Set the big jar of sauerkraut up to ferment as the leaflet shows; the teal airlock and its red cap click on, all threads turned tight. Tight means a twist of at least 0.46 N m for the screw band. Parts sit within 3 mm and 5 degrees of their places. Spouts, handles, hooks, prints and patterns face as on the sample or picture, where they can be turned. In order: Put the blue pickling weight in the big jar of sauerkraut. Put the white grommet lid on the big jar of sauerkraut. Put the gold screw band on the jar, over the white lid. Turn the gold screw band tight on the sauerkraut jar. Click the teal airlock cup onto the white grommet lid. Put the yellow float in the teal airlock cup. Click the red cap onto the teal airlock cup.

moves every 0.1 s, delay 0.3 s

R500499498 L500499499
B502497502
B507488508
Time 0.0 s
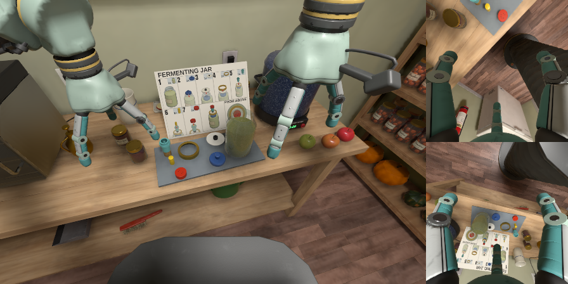C547 R536554317500600500400500499142t500418647i571541647m429541647e601520311 L448573326500600499600500502142t500582647i571459647m429459647e386531299

L502499499 B514476516
B521465525
B527456531
B532449535
B535444538
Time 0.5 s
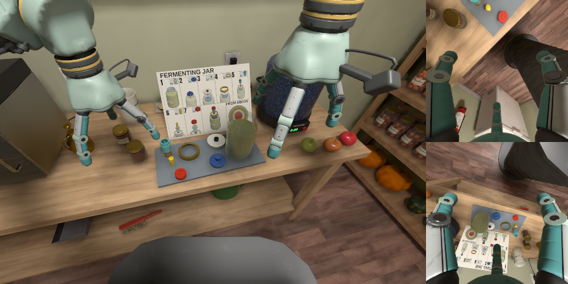C547 R536554317501600500400501498142t500418647i571541647m429541647e602520310 L449573326501600500600499502142t500582647i571459647m429459647e388532301

B536443540
R497498498 B534445539
R497498497 B531450536
B527457530
B521466524
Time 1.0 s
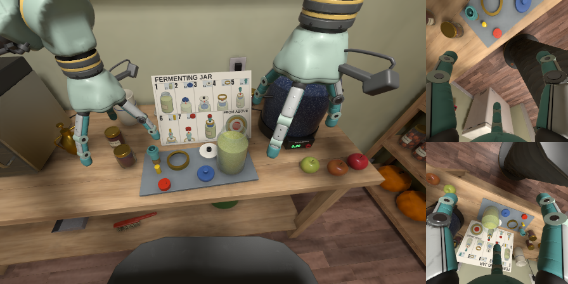C547 R535554317500600500400500499142t500418647i571541647m429541647e598520307 L448573326500600499600500502142t500582647i571459647m429459647e383532299

B514477516
B507488508
hold
hold
hold
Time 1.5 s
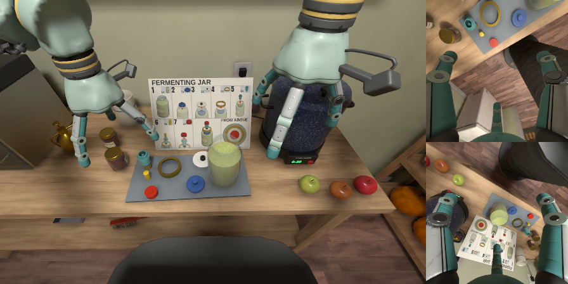C547 R535554316499600500400499499142t500418647i571541647m429541647e598520309 L448573325500600499600500502142t500582647i571459647m429459647e383531297

hold
hold
hold
hold
hold
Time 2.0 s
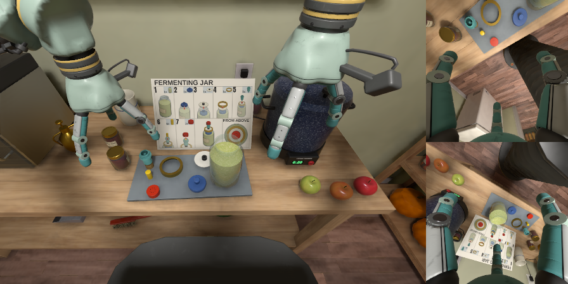C547 R536554317500600500400500498142t500418647i571541647m429541647e601520311 L449573326501600500600500502142t500582647i571459647m429459647e387532300

hold
hold
hold
hold
hold
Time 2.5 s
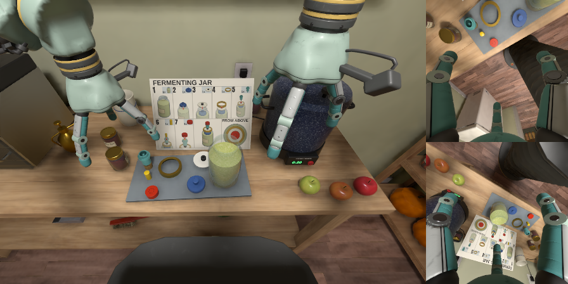C547 R536554316500600500400500499142t500418647i571541647m429541647e601520311 L448573325500600499600500502142t500582647i571459647m429459647e386532299

R508499499 L507494501500497500500t500493500i494503500m506503500
R516499498 L514489503500493500500t500488500i489506500m511506500
R530499498 L526482507500488500500t500489500i490506500m510506500
R543499498 L539479512500484500500t500491500i491506500m509506500
R555499499 L552483517500481500500t500494500i491506500m509506500
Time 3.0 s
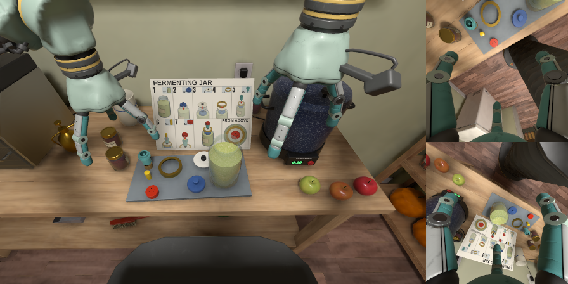C547 R536554317500600500400500498142t500418647i571541647m429541647e601520310 L449573326500600499600500503141t500578647i568461647m432461647e386531299

R564499499 L561492521501479500500t500495500i490506500m510506500
R568499499 L562511521501478500500t500495500i490505500m510505500
R568499499 L557529519500478500500t500493500i490505500m510505500
R563499498 L547547516500479500500t500492500i490505500m510505500
R556499498 L537558512500479500500t500492500i490506500m510506500e533548526
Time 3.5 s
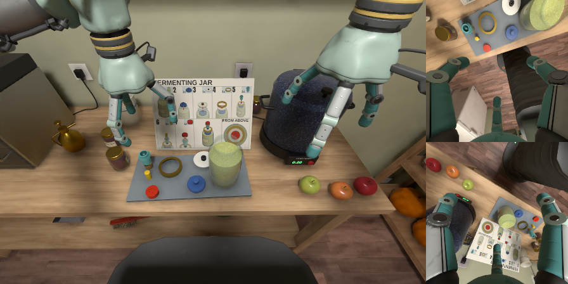C547 R553554317500600500400500499142t500418647i571541647m429541647e614521301 L465567332500600499597500525108t500565647i552470647m448470647e399527308

R545499498 L528565509501479500500t500492500i490506500m510506500
R534499498 L521569506501478500500t500492500i490506500m510506500
R523499499 L515571505501478499500t500491500i489506500m511506500
R515498499 L511573503501479499500t500491500i495503500m505503500
L508574502501479499500t500488500i495503500m505503500
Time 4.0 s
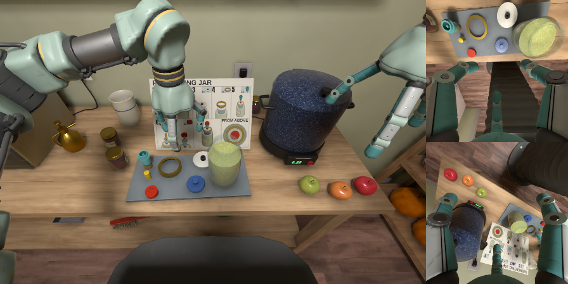C547 R575554317499600500400499499142t500418647i571541647m429541647e629523284 L481586338499600499586501551078t500553647i538478647m462478647e414539320

L506573500500479500500t500488500
L503569499500479500500t500497499i494504498m506504498e506556496
L502562499500479500500t500486496i480512492m520512492
L500550499501481500500t500495499i495503499m505503499
L500539499501484500500t500484496i486508494m514508494
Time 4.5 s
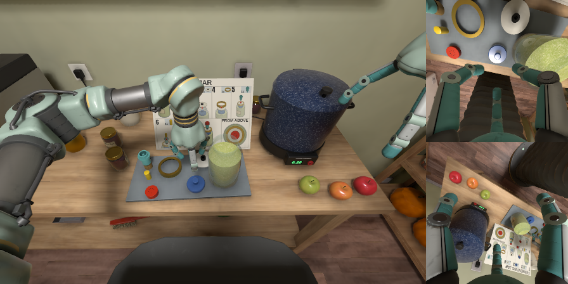C547 R581554317500600500400500498142t500418647i571541647m429541647e632524279 L485614340500600500569500573054t500537647i529483647m471483647e418560322

L499526499501489500500t500503502i511494504m489494504
L499516499501493500500t500504502i510494503m490494503
L499508499
hold
hold
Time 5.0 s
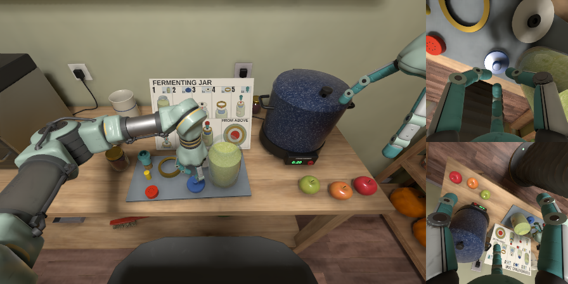C547 R581554317500600500400500499142t500418647i571541647m429541647e632524279 L486631340499600500551500586033t500528645i520489644m480489644e419576320

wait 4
R498498497 L498497498
R497498497
hold
hold
hold
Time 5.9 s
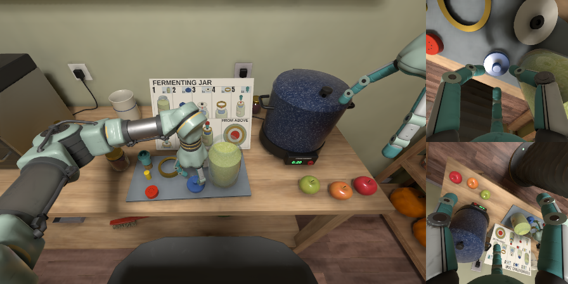C547 R581554317500600500400500499142t500418647i571541647m429541647e632524279 L486633340499600500549500587049t500533647i528484646m472484646e419577319

hold
L499505498499500499500t500495500i496502500m504502500
L498513498
L498522497t500494500i496502500m504502500
L498526498t500495500i496502500m504502500
L499524498t500495500i496502500m504502500
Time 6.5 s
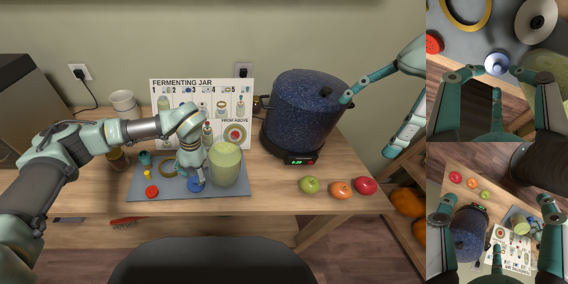C547 R581554317500600500400500499142t500418647i571541647m429541647e632524279 L486633340499600500549500587048t500532647i528484646m472484646e419577319

L499519499t500495500i496502500m504502500
Lt500495500i496502500m504502500
L499505499t500495500i496503500m504502500
L499501499t500495500i496503500m504503500
Lt500495500i496503500m504503500
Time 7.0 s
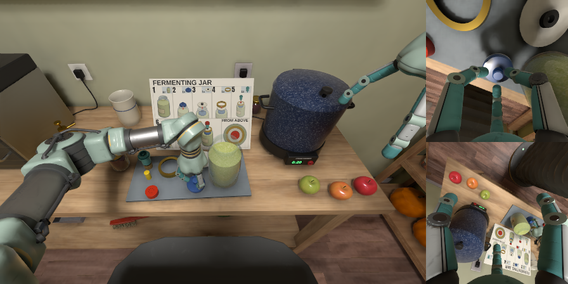C547 R581554317500600500400500499142t500418647i571541647m429541647e632524279 L486641339500600499549500587033t500523647i522487646m478487646e419583318

Lt500500499i496502500m504503500
Lt500501500i496502500m504502500
Li496502500m504502500
Lt500493498i493504497m507504497
Lt500487495i486508492m514508492
